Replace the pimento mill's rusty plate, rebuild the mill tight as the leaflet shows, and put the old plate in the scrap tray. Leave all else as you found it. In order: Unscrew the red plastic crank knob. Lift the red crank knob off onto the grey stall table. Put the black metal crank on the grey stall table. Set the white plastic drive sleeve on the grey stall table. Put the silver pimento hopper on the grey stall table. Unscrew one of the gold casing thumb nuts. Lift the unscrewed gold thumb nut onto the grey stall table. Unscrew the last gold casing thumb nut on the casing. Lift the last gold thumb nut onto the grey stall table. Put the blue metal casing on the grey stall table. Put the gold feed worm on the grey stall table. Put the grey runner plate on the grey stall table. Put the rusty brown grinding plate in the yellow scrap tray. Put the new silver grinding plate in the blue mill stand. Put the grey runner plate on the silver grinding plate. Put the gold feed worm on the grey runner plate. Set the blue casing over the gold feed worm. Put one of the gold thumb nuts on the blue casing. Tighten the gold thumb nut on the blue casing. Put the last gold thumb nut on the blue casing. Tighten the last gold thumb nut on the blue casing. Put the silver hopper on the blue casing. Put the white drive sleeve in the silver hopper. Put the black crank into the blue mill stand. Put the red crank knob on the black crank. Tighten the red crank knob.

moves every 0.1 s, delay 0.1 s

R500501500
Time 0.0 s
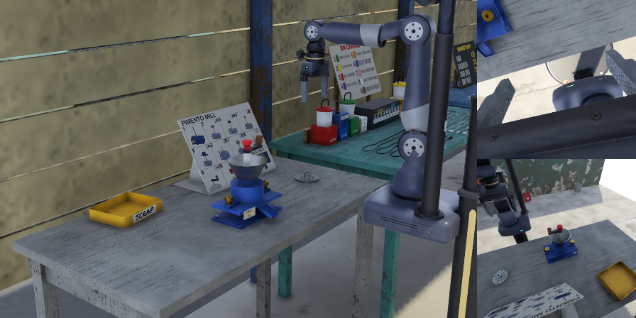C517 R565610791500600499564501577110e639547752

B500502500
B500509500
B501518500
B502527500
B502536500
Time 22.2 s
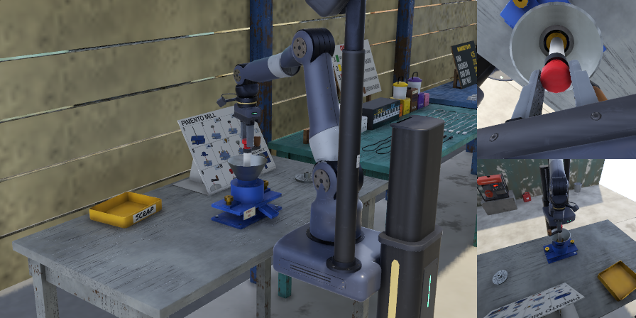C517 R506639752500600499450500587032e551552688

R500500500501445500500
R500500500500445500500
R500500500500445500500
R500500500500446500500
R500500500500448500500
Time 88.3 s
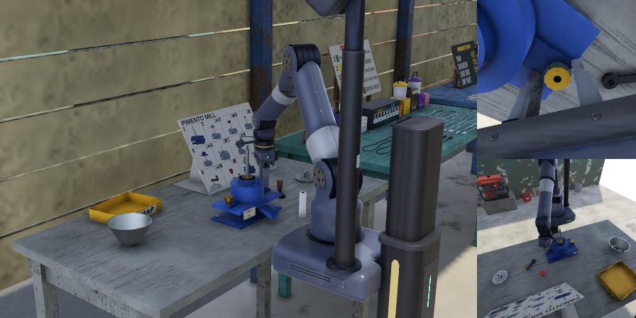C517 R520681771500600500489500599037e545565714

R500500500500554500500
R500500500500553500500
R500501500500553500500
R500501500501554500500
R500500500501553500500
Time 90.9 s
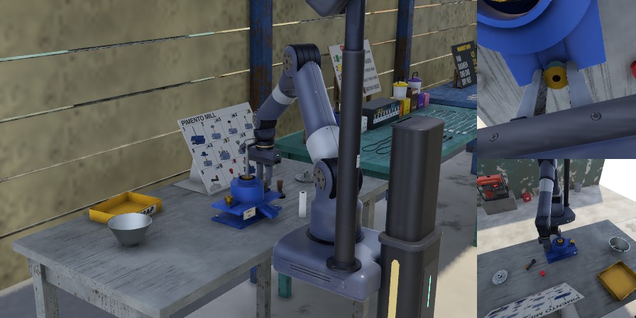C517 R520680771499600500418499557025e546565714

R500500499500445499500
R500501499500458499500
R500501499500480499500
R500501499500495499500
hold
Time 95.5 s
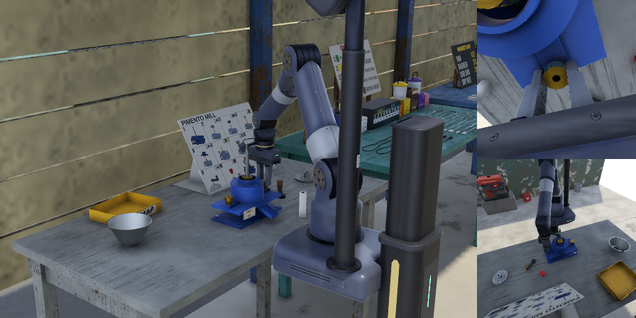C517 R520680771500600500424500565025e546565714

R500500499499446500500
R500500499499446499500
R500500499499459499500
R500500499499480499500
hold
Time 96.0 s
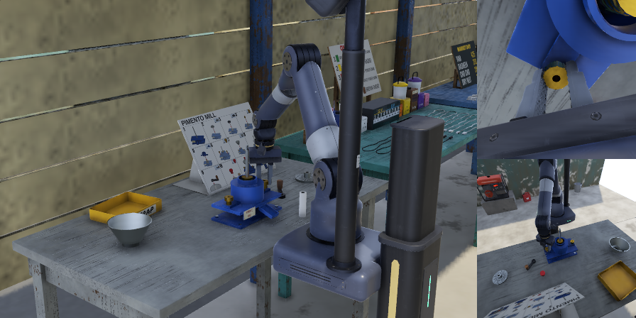C517 R520680771500600500401500483025e546565714

hold
R500500499500500499512
hold
hold
hold
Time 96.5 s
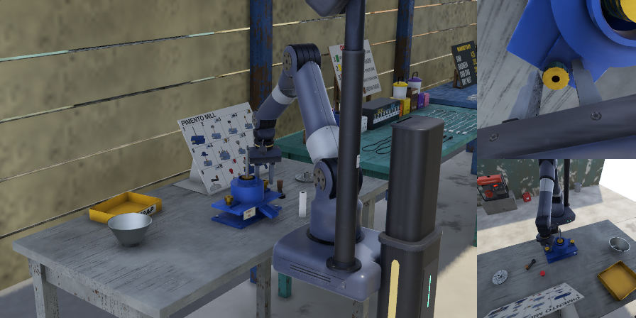C517 R520680771500600500402500481037e545565714

R501501500499504500500
R501501500500523500500
R500501500500543500500
R500500499500552500500
R500501500501553500500
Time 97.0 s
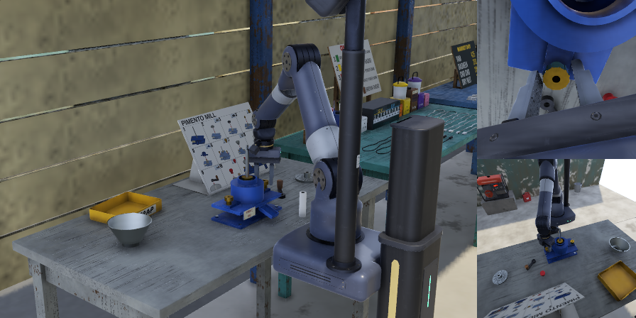C517 R520680771500600499403500525037e545565715

R500501500501554500500
R500501500500554500500
R501500500500554500500
R501500500500553500500
R500500499501553500500
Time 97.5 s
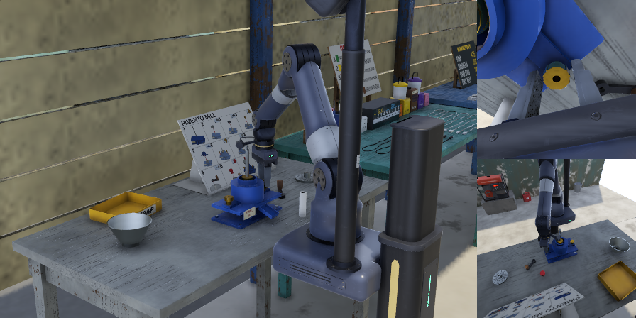C517 R520680771500600500470500595037e545565715

R500501500501554500500
R500501500500554501500
R500501500500553501500
R500500499500554500500
R500500499500554500500
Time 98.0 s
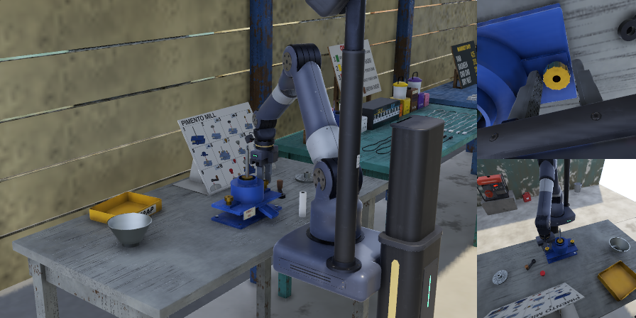C517 R520680771500600500565500576037e546565714

R500500500500554500500
R500501500500551500463
R500501500500532500500
hold
hold
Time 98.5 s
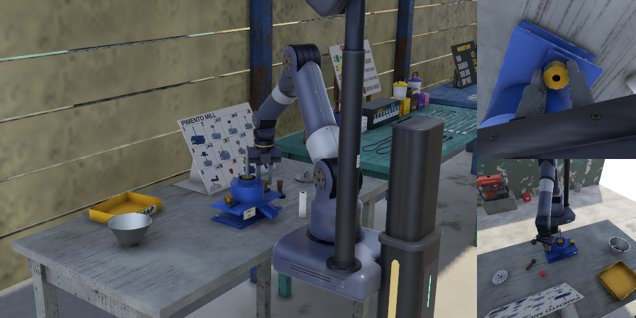C517 R520680771500600500600500507026e545565714

R500501500501496500500
R500501500500477500500
R500500500500457500500
R500500500500448500500
R500500500500446500500
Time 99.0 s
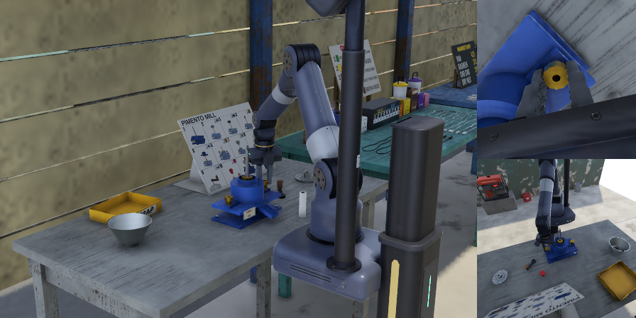C517 R520680771500600500587500549026e546565714

R500500500500447500500
R500500500499446500500
R500500500499446500500
R499500499500446500500
R499500499500446500500
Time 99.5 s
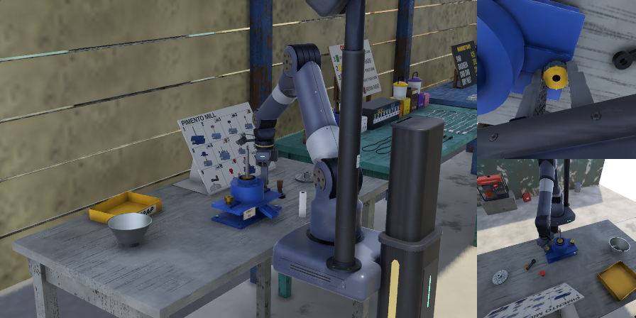C517 R521680771500600500505500600026e546565714

R499500499499446500500
R500500499499447500500
R500500499499445500500
R500500499499447500500
R500500499499446499500
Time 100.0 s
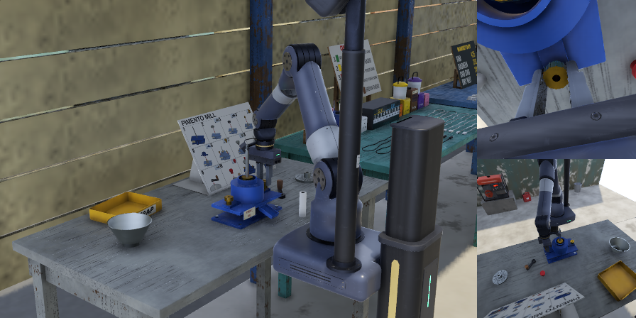C517 R520680771500600500417500556026e546565714

R500500499499446499500
R500500499499450499500
R500500499499469499500
R500500499500489499500
hold
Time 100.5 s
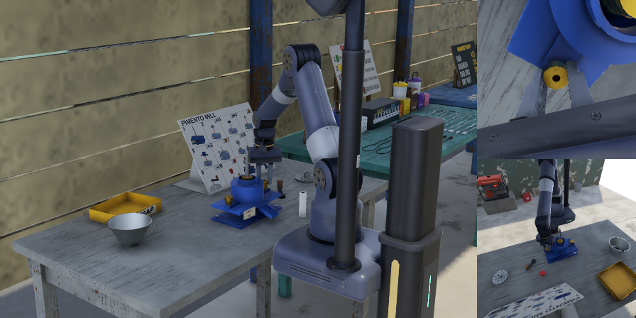C517 R520680771500600500402500482026e546565714

hold
R500500499499501499512
hold
hold
R501501500500500500500
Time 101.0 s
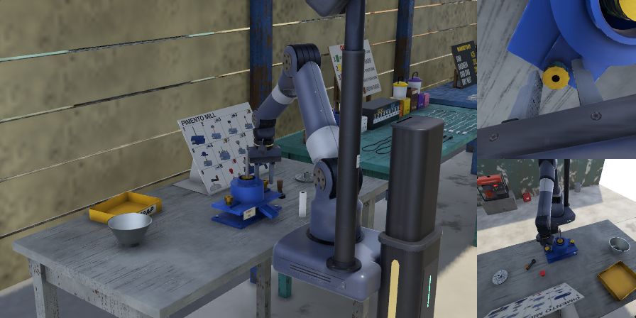C517 R520680771500600500402500481037e545565714

R501501500500504500500
R500501499500523500500
R500501499501543500500
R500501500501552500500
R500500500500553500500
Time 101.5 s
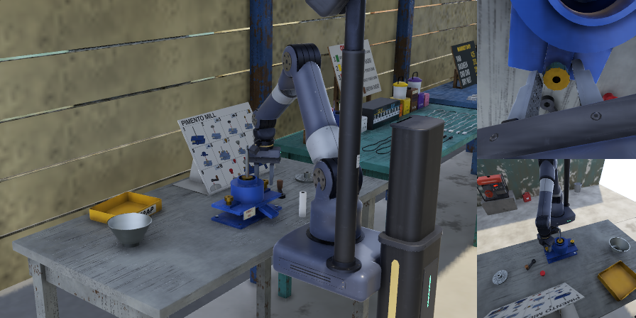C517 R520680771500600500403500525037e545565714

R500500500500554500500
R501501500500554500500
R501501500500553500500
R500501500501553500500
R500500500501554500500
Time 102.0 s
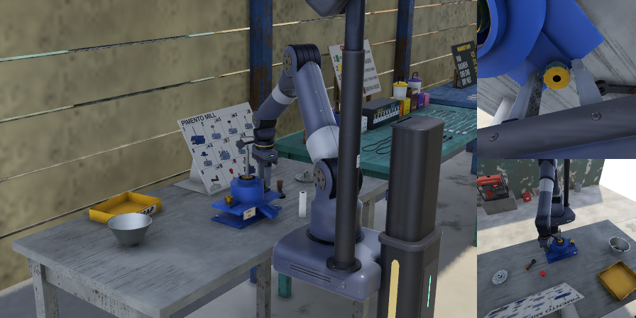C517 R520680771500600500470500595037e546565715

R500500499500554500500
R500500500500554500500
R500501500500553500500
R500501500501554500500
R501501500501554500500
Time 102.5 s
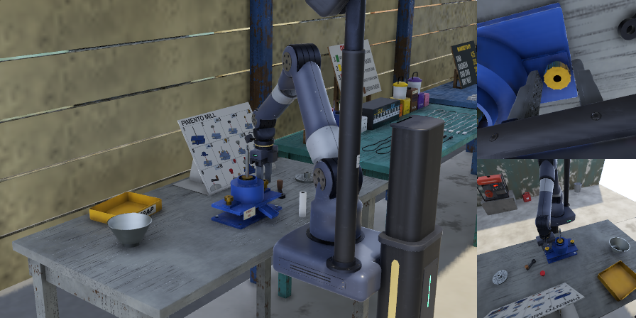C517 R520680771500600500565500576037e545565714

R501500500500554501500
R500500500500549501462
R500501499500531500500
R500501499
R500501499500501500500
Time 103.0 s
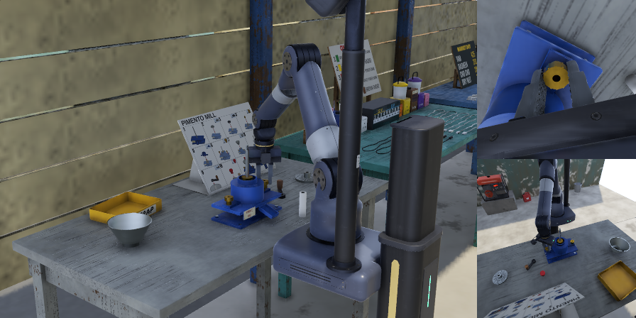C517 R520680771500600500600500507026e546565714

R500501499500496500500
R500501499500477500500
R500501499500457500500
R500501499500448500500
R500501499500446500500
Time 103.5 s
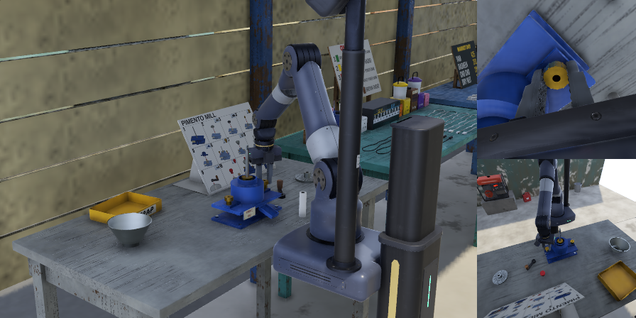C517 R520680771500600500588500548026e546565714

R500501499499446500500
R500501499499446500500
R500501499500446500500
R500501499500445500500
R500501499499447499500
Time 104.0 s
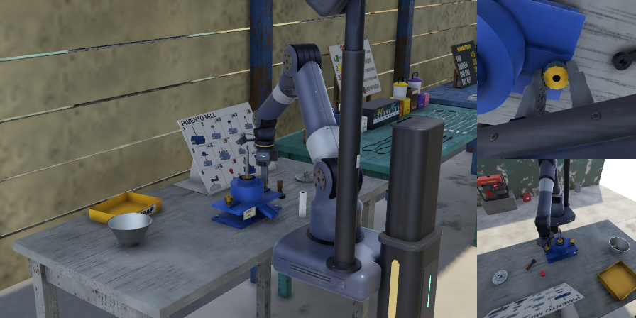C517 R520680771499600500505500600026e546565714

R500501499500446499500
R500501499500446500500
R500501499499446500500
R500501499499445500500
R500501499500445500500
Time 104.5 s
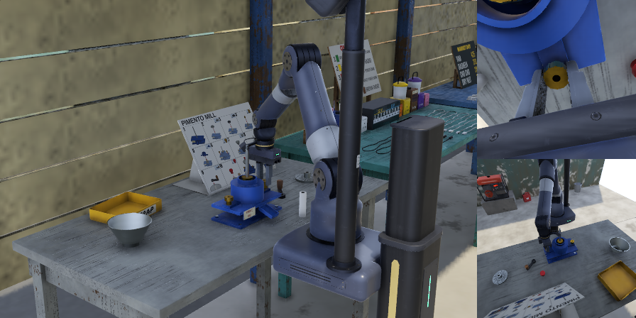C517 R520680771500600500418500557026e546565714

R500501499500446499500
R500501499499451499500
R500501499499469499500
hold
hold
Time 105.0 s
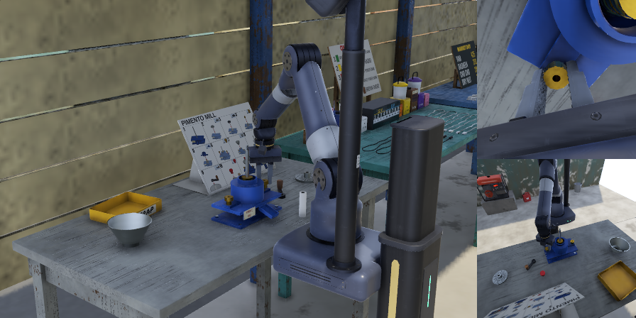C517 R520680771499600500402500482026e546565714

R500501499500500499500
hold
hold
R500501499499500499511
hold
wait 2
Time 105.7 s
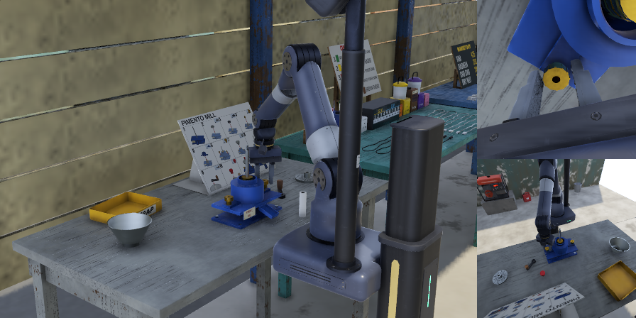C517 R520680771500600499402500481037e546565714

R501500500500504500500
R501500500501523500500
R500501500501543500500
R500501500500552500500
R500501500500554500500
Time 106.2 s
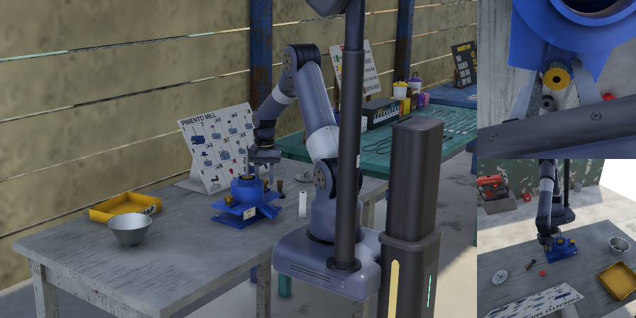C517 R520680771500600500403500524037e546565714

R500500500500554500500
R500500500500553500500
R501501500501554500500
R500501500501554500500
R500500500500553500500
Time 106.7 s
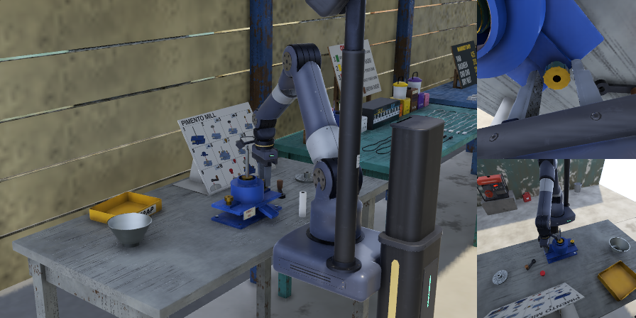C517 R520680771500600500470500595037e546565714

R500500500500554500500
R500501500500554500500
R500501499500553500500
R501501500501554500500
R501501500501555500500
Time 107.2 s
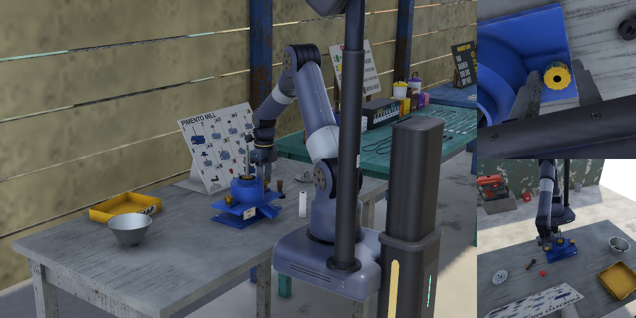C517 R520680771500600500565500576037e545565714

R500500500500554501500
R500500499500550501463
R500500500500531500500
R500501500500510500500
hold
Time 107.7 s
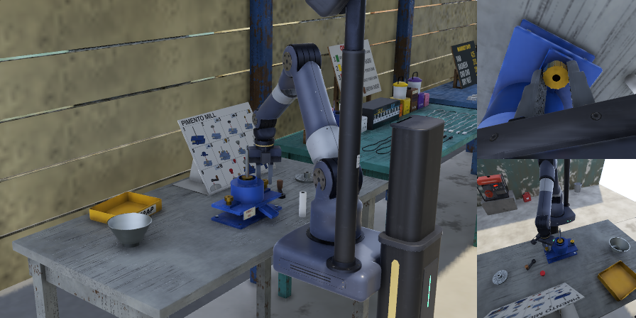C517 R520680771500600500600500508027e546565714

R500501500500496500500
R500501500500477500500
R500501500500457500500
R500501500500448500500
R500501500500447500500
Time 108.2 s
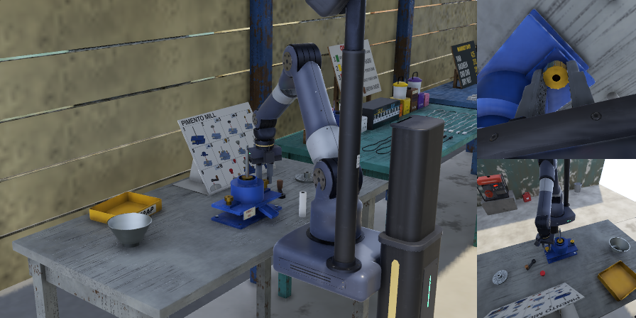C517 R520680771500600500587500549026e546565714

R500501500500447500500
R500501500500447500500
R500501500500447500500
R499501500500446500500
R499501499500447500500
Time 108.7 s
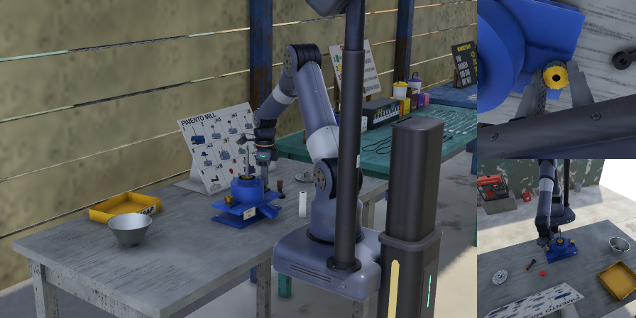C517 R521680771500600500505500600026e546565714

R499501499500446500500
R500501499500446499500
R500501499500446499500
R500501499500446499500
R500501499499446499500
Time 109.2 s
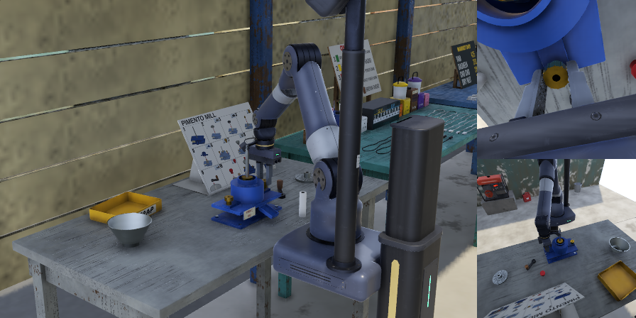C517 R520680771500600500418500557026e546565714

R500500499499445499500
R500499499500450500500
R500499499500469500500
R500499499500489500500
hold
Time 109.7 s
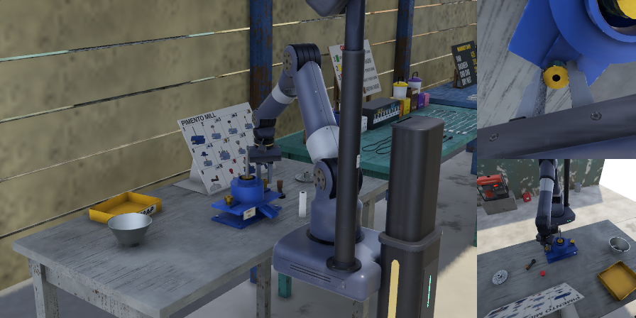C517 R520679771500600500402500482026e546565714

hold
R500489499
R502479499499502500500
R509479500500510500500
R517486502500520500500
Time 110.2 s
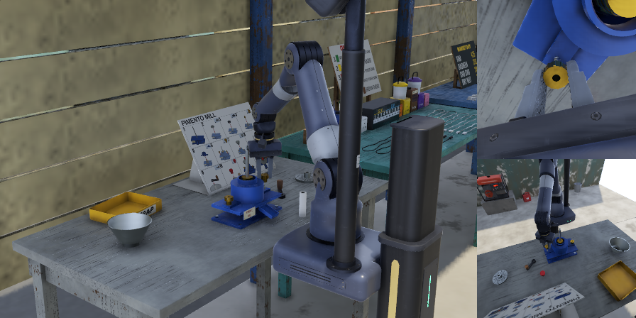C517 R521673771500600500401500484026e547563712

R522495502500529500500
R524501502500535500500
R523504501500538500500
R521505501500540500500
R519505501500540500500
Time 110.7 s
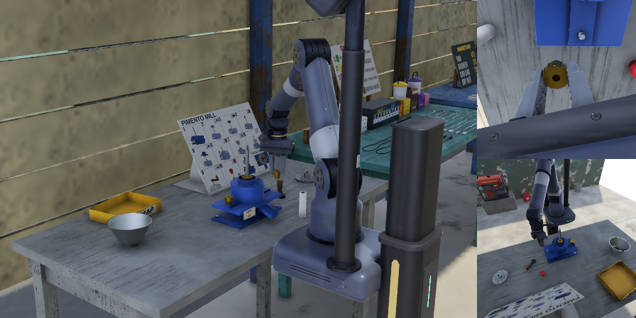C517 R533672772500600500410500544026e552561710

R518505502500539500500
R517507501500538499500
R516509501500538499500
R515510501501538500500
R515511501501539500500
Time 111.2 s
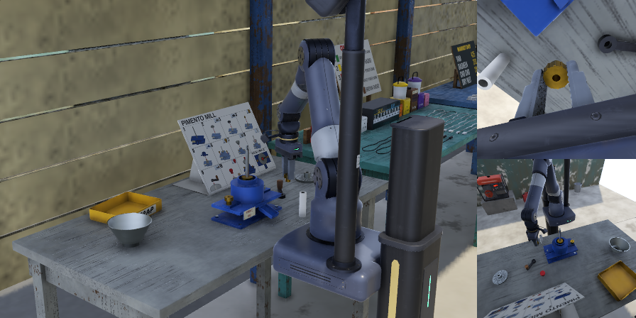C517 R542676773500600500463500593026e556561712

R514512501500539500500
R513514500500539500500
R511516500500538500500
R510518500500539500500
R510520501501539500500
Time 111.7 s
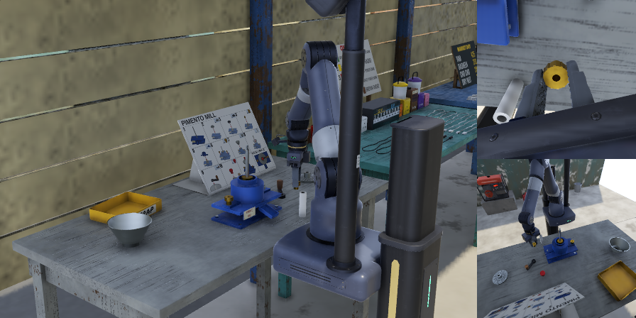C517 R549683774500600500535500594026e559564716

R510522501501538500500
R508525500500531500500
R505526500500522500500
R503520500500512500500
R501512499500504500500
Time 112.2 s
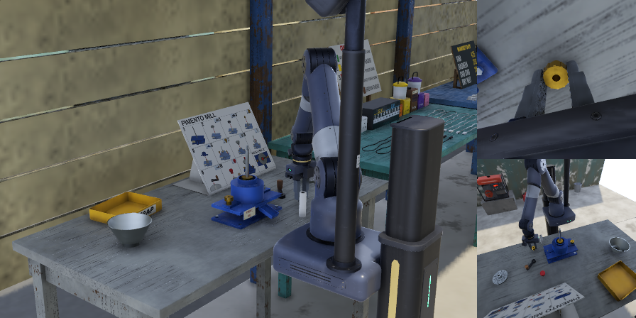C517 R553696774500600500580500560026e560570724

R500507499
R500505500
R500503500
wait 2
R500502500
R500501500500500500520
hold
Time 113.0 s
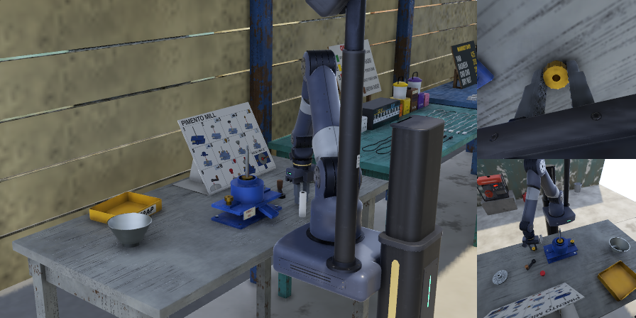C517 R553698774500600500581500558026e560571726

hold
R500500499
hold
hold
hold
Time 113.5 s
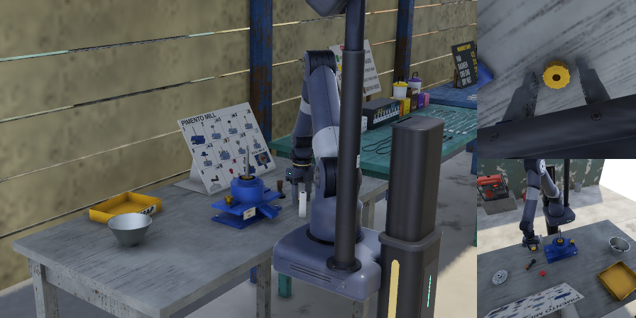C517 R553698774500600500581500558046e560571726

hold
R500489500
R499476500500501500494
R496462497500504500500
R492453495500508500500
R488450492500514500500
R485450491500519500500
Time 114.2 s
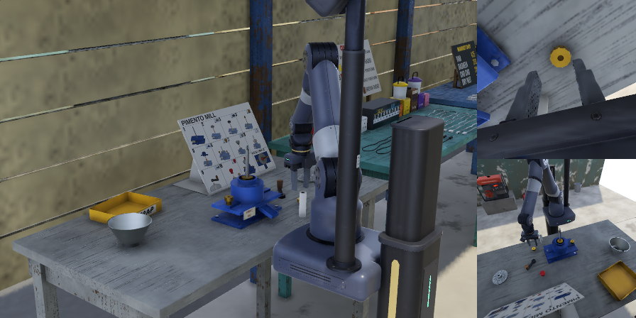C517 R551682773500600500585500553040e560563716

R483451489500524500500
R481452487500527500500
R478454486500529500500
R476455485500531500500
R474458484500533500500
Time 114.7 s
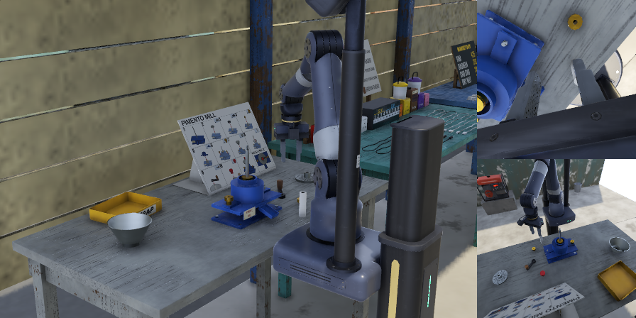C517 R541655766500600501599500510040e559553696

R471461482500534501500
R467464479500535501500
R464468477500536500500
R460476475499536500500
R457485473500536501500
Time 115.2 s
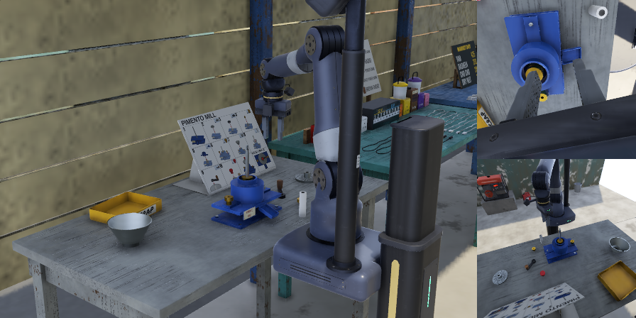C517 R525634755501600501586500448040e559549683

R456498472500535501500
R457510472500533501500
R460523474500532501500
R466533478500530501500
R472542482500528501500
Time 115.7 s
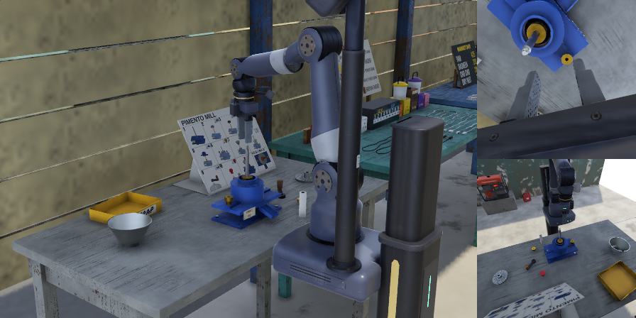C517 R502634740501600501538500407040e554549680

R478547486500524501500
R485550490500521501500
R492549494500517501500
R497539497500509501500
R499527498
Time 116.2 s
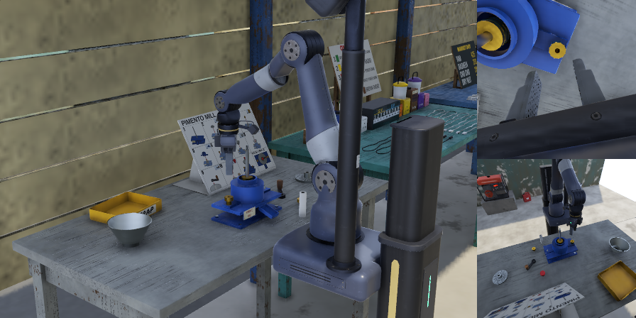C517 R491659733500600500495500400040e542554687

R500515499500500500500
hold
hold
hold
R501512501
R501525501
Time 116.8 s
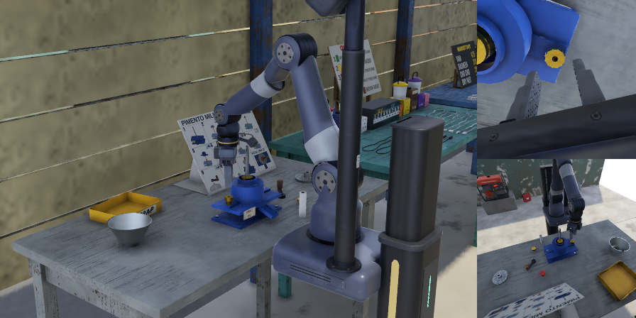C517 R491667733500600500492500400040e539555690

R500529501
R500526501500500501500
R501520500
R501514500
hold
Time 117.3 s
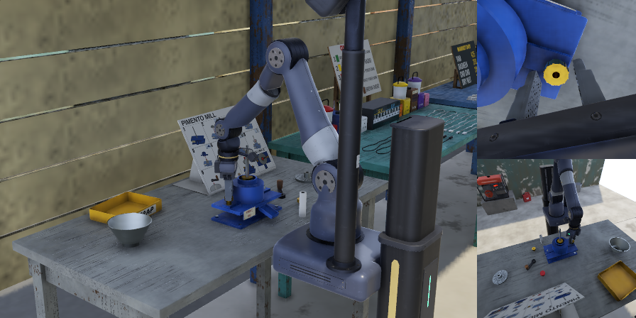C517 R491679734500600500492500400040e533560695

hold
hold
R500501500500500500460
hold
hold
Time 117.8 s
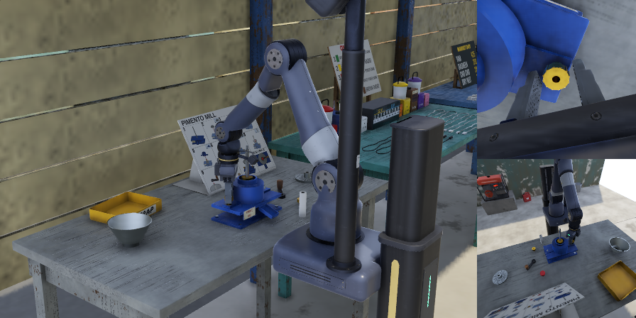C517 R491681734500600500492500400035e533560696

hold
hold
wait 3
R501500499500478500500
R501500499500456500500
R501500499500448499500
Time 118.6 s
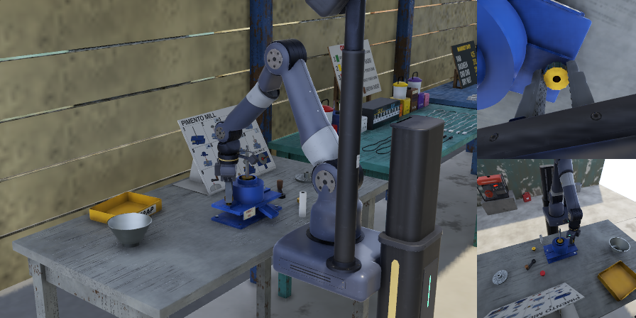C517 R491681734500600500505500400026e533560696

R501500499500447499500
R501500499499447499500
R501500499499446499500
R501500499499448499500
R501500498500448499500
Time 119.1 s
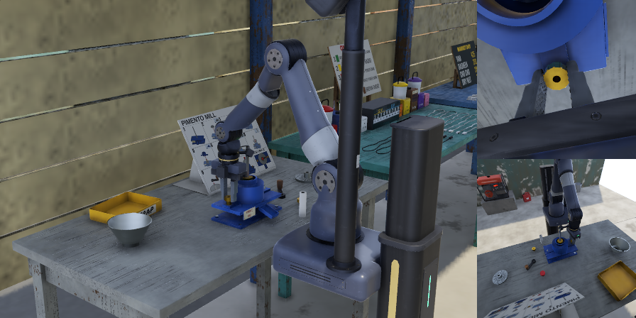C517 R491681734499600500587501450026e533560696

R501500498500446499500
R502500498500447499500
R502500498500448498500
R502500498500447498500
R502500499500447498500
